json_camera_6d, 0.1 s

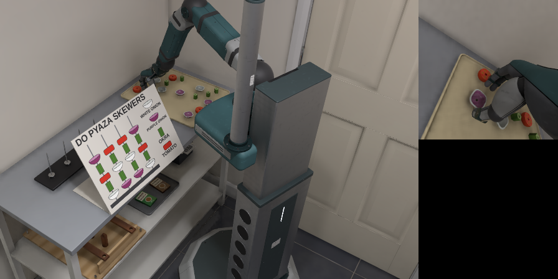R -273 -221 2202, -5 75 66, -64 -53 55, 52, tips 15 14 125, 21 80 125, 4 81 125. Base. Camera 1345, 5 -75 -66
{"arm": {"position": [-0.273, -0.221, 2.202], "rotation": [-0.768, 0.398, -0.502, -0.639, -0.533, 0.555], "gripper": 0.052, "thumb": [0.015, 0.014, 0.125], "index": [0.021, 0.080, 0.125], "middle": [0.004, 0.081, 0.125]}, "base": [0.000, 0.000, 0.000]}

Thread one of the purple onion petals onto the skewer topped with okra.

{"arm": {"position": [-0.276, -0.212, 2.211], "rotation": [-0.768, 0.398, -0.501, -0.638, -0.534, 0.554], "gripper": 0.045, "thumb": [0.015, 0.018, 0.125], "index": [0.021, 0.075, 0.125], "middle": [0.004, 0.076, 0.125]}, "base": [0.000, 0.000, 0.000]}
